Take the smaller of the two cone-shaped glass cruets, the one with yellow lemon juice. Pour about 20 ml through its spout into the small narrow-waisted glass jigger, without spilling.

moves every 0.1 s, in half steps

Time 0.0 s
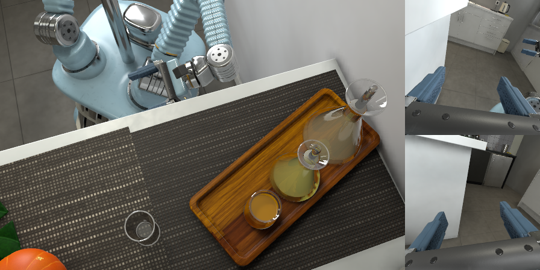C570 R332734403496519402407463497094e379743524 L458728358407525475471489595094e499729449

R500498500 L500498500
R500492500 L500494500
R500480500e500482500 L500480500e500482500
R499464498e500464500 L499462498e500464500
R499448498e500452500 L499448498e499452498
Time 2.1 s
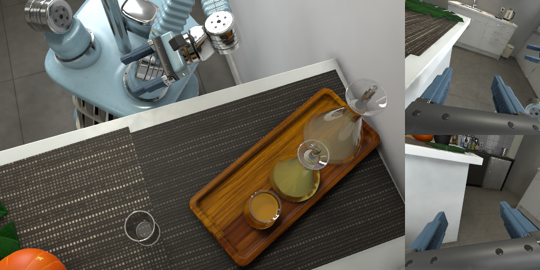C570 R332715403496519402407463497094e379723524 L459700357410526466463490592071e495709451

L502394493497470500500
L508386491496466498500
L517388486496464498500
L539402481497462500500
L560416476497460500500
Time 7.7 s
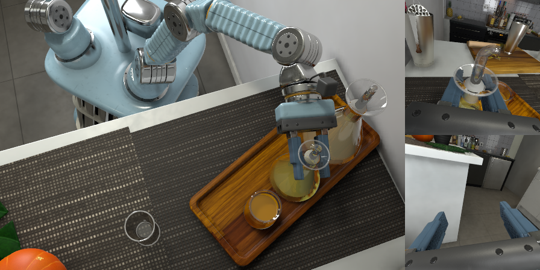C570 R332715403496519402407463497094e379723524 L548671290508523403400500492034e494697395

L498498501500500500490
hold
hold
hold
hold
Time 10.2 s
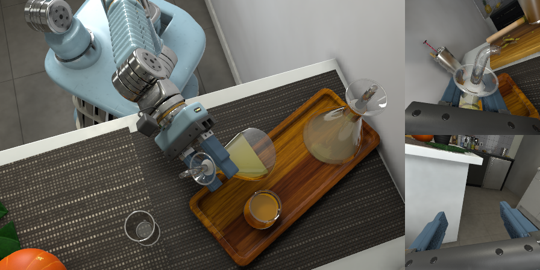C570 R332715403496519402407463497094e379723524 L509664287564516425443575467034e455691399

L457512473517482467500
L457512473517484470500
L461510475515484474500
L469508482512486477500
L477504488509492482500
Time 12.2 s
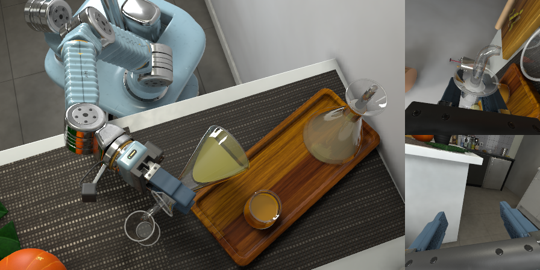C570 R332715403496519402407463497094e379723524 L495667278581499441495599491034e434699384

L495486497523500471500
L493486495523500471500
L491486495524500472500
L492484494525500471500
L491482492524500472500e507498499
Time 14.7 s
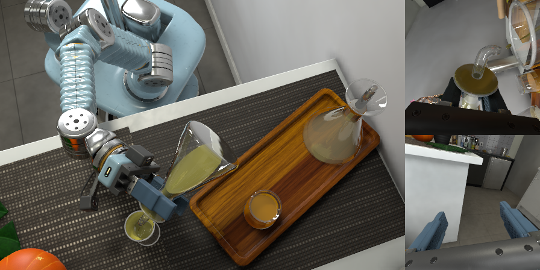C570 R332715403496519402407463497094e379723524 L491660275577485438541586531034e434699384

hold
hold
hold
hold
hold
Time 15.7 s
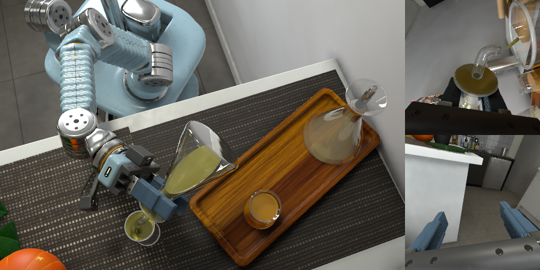C570 R332715403496519402407463497094e379723524 L491660275577485438541586531034e434699384

hold
hold
hold
hold
hold
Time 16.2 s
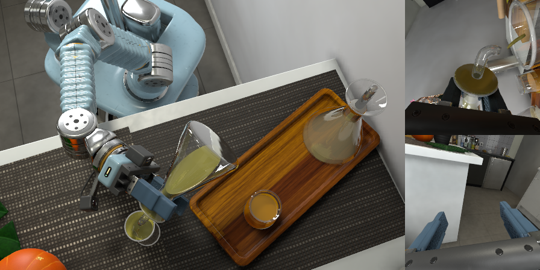C570 R332715403496519402407463497094e379723524 L491660275577485438541586531034e434699384

hold
L504500502495502504500
L505504503489502512500
L508508506483502520500
L510512509478500526500
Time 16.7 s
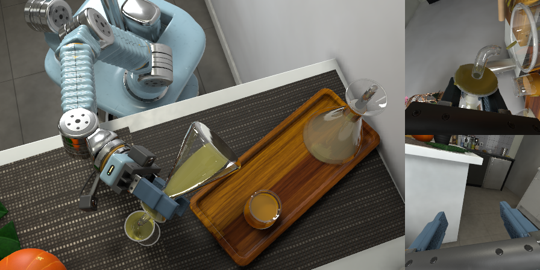C570 R332715403496519402407463497094e379723524 L491662275578487438535591524034e433699384

L515512511476500530500
L515512511476500530500
L513510513476500530500
L512508511476500530500
L510506509476500530500
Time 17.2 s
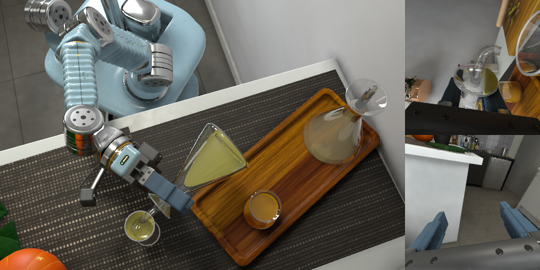C570 R332715403496519402407463497094e379723524 L494665277580495440508600503034e434699385

L509506508475500529500e510496502
L506506508475500529500
L505504506476500528500
L504502505479500525500
L504502502482498523500
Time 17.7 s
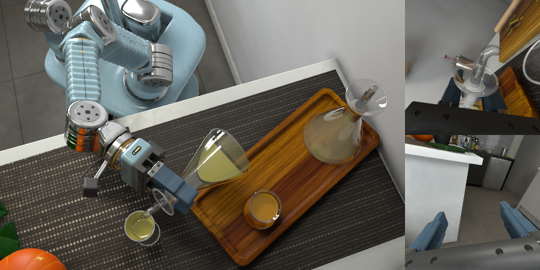C570 R332715403496519402407463497094e379723523 L496667279580503440483597481034e435699385

L504502502486500517500
L503500503492500509500
L501498504495500504500
hold
hold
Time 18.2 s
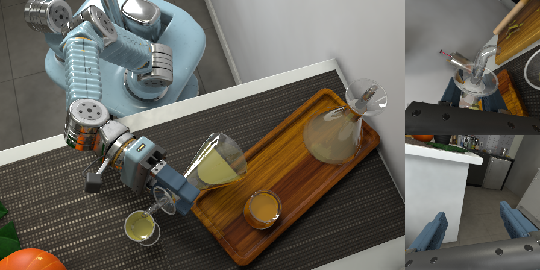C570 R332715403496519402407463497094e379723523 L496668279580505440474593473034e435699385

hold
L507494505500502503500
L513492510496506508500
L525488518493510516500
L533486524488514523500
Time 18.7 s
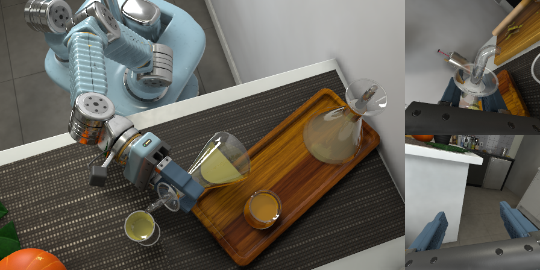C570 R332715402496519402407463497094e379723523 L498667280578508437468590472034e439697388

L540484529486516527500
L541484531485518528500e548480546
L544484531486518530500e545484541
L542482532486516530500e543486539
L544482531485516528500e549488537
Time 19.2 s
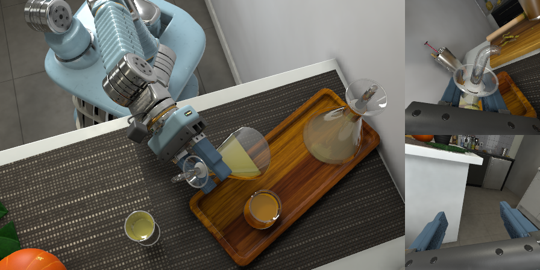C570 R332715403496519402407463497094e379723524 L508664288564518425441574468034e451692399

L541482531485516528500e548492536
L541482528485518528500e554496533
L543480527486518530500
L546484524486518530500
L548486523486516530500
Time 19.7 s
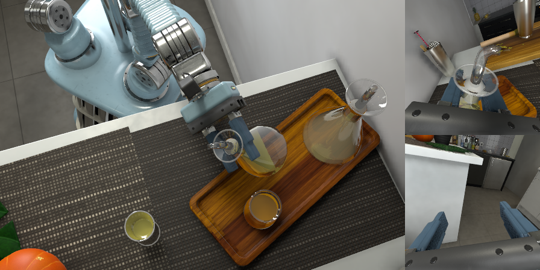C570 R332715403496519402407463497094e379723523 L518661294548521415422554470034e466690407

L549488519487516531500
L550488513489516530500
L555492506490518532500
L558494501493518532500
L557498497494516531500
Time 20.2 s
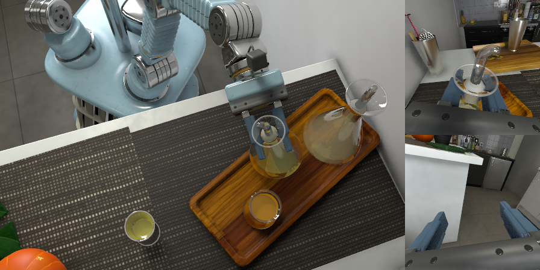C570 R332715403496519402407463497094e379723524 L532659297525523406405523480034e481692405

L553504492495514528500
L549512490494514524500
L544524490495512519500
L532532489497508513500
L519538489499504508500
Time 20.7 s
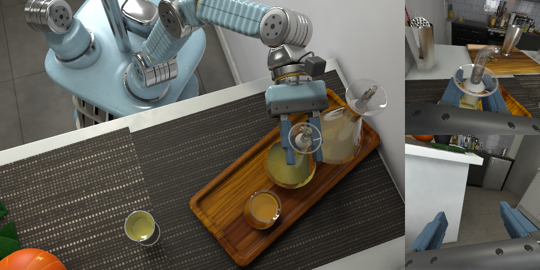C570 R333715403496519402407463497094e379723524 L543663295511523403401504490034e491696396

L511536491499502506500
L506528495
L505518496
L503510497501500502500
L500502500
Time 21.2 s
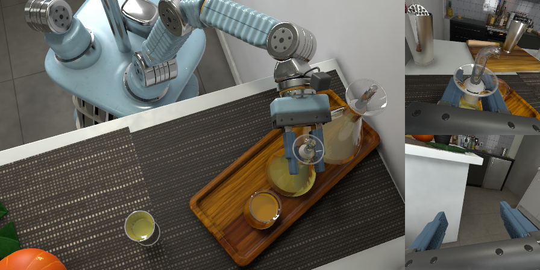C570 R332715403496519402407463497094e379723523 L546671293508523403400501492034e490695398

hold
hold
L499500498501502502536
hold
L500500500500500500500
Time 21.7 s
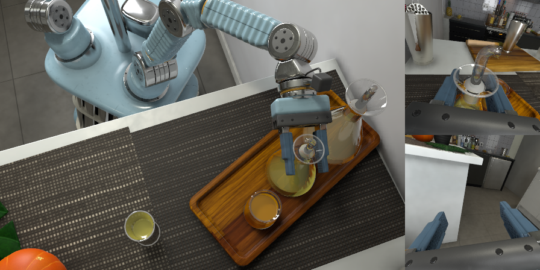C570 R332715403496519402407463497094e379723524 L546671292507523403400500492054e491696397

hold
L498496501
hold
L498496507
L497494518
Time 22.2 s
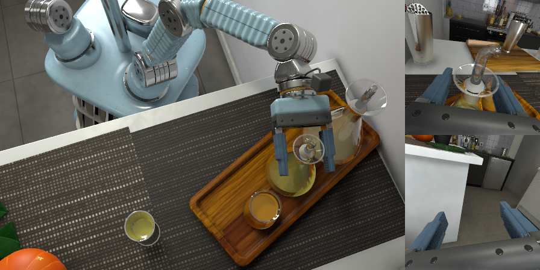C570 R332715403496519402407463497094e379723524 L546671293508523403400500492070e490695398

L495488538
L494480562
L494476580
L492474590
L492478587
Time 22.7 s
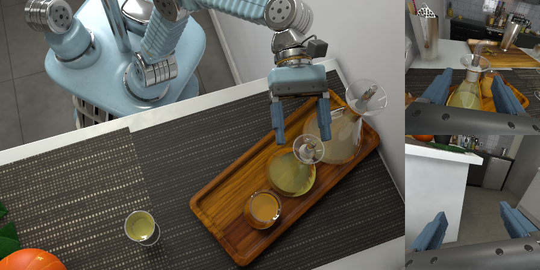C570 R332715403496519402407463497094e379723523 L545667308508523403400500492070e486693408

L493480576
L496484558
L495490538
L498494520
hold
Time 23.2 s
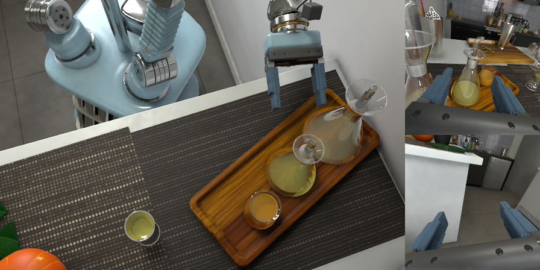C570 R332715403496519402407463497094e379723523 L544664321508523403400500492070e483693416

hold
hold
L498498501
hold
hold
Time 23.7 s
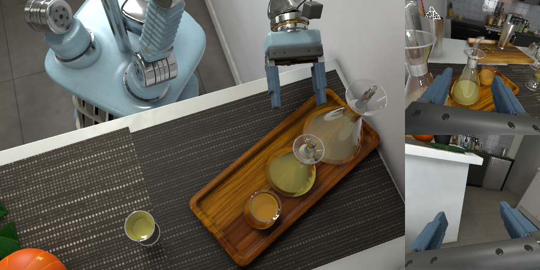C570 R332715403496519402407463497094e379723523 L544664322508523403400500492070e483693416

hold
hold
hold
hold
hold
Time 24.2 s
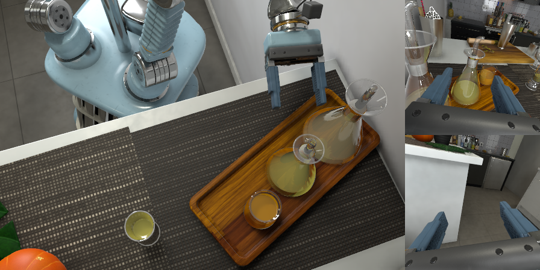C570 R332715403496519402407463497094e379723524 L544664322508523403400500492070e483693416

hold
hold
hold
hold
hold
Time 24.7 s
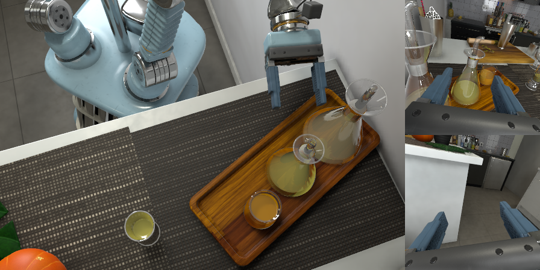C570 R332715403496519402407463497094e379723524 L544664322508523403400500492070e483693416

done
